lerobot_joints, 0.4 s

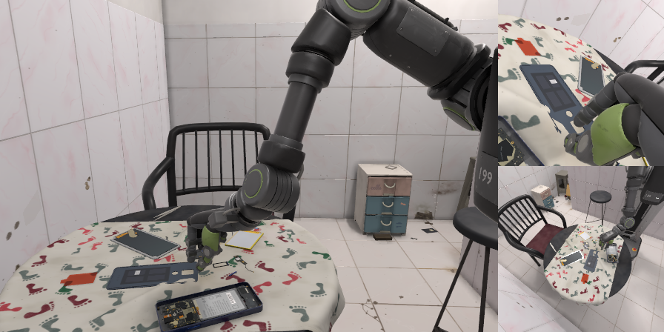R joints 129 2 16 111 62 46 -16, 531 -137 57, 26 4 -96, 68 -72 16, 5, tips 17 36 111, 19 63 112, 6 50 70, -12 46 63, -26 44 58. Torso joints 586. Camera 399 429 383, 6 -96 -26, -100 -6 -1
{"j1.pos": 129.1, "j2.pos": 2.4, "j3.pos": 15.6, "j4.pos": 110.5, "j5.pos": 62.1, "j6.pos": 45.8, "j7.pos": -16.1, "grip.pos": 6, "thumb_x.pos": 17.1, "thumb_y.pos": 35.9, "thumb_z.pos": 111.4, "index_x.pos": 19.0, "index_y.pos": 63.4, "index_z.pos": 112.4, "middle_x.pos": 6.3, "middle_y.pos": 50.1, "middle_z.pos": 69.6, "ring_x.pos": -12.2, "ring_y.pos": 46.0, "ring_z.pos": 63.0, "little_x.pos": -25.7, "little_y.pos": 44.0, "little_z.pos": 57.5, "t1.pos": 585.6}

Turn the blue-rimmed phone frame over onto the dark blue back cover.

{"j1.pos": 120.3, "j2.pos": 3.8, "j3.pos": 20.6, "j4.pos": 91.8, "j5.pos": 88.8, "j6.pos": 52.8, "j7.pos": -25.5, "grip.pos": 18, "thumb_x.pos": 15.8, "thumb_y.pos": 29.3, "thumb_z.pos": 113.6, "index_x.pos": 17.8, "index_y.pos": 70.9, "index_z.pos": 113.2, "middle_x.pos": 6.3, "middle_y.pos": 50.2, "middle_z.pos": 70.7, "ring_x.pos": -12.2, "ring_y.pos": 45.9, "ring_z.pos": 64.0, "little_x.pos": -25.6, "little_y.pos": 44.6, "little_z.pos": 58.0, "t1.pos": 585.6}
